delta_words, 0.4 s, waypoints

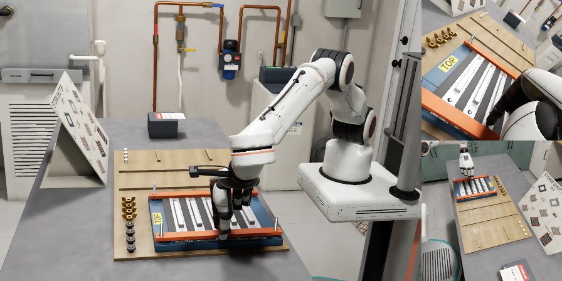R 54 590 1027, -1 100 1, -16 -2 99, 18, tips 21 37 176, 22 90 177, 10 62 91, -14 60 82, -31 58 74. Base. Camera 645, 2 34 94, 100 -5 0

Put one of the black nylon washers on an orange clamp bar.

R up 4 open 1t500501500i499505500m499499509r500496509l502496509 B500500500
